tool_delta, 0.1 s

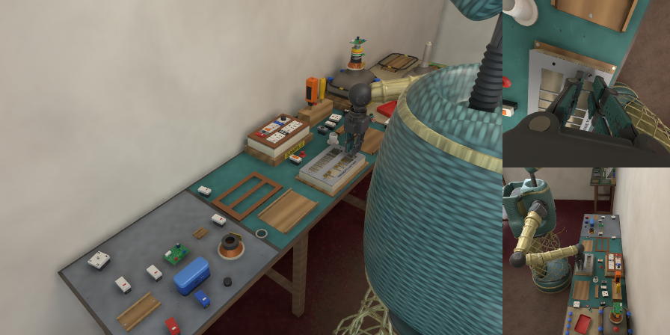R 357 853 1213, 0 100 0, 73 0 -68, 18. Camera 933, -3 61 79, 100 6 0

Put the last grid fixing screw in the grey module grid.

R529480481
